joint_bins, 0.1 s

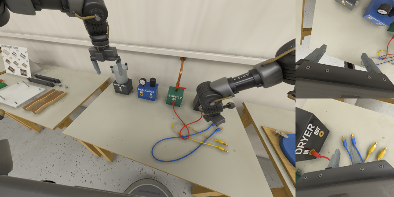R joints 112 19 -139 117 -76 -12 67, 506 -344 928, 24 -51 -83, -91 -42 0, 30. L joints 134 20 -131 81 -74 44 142, 575 263 1170, 0 0 -100, 0 -100 0, 110. Torso joints 732. Base. Camera 131 10 1432, 71 8 -70, 11 -99 0

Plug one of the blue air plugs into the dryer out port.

122 130 126 121 131 123 122 70 128 129 128 128 128 128 128 255 128 128 128 128
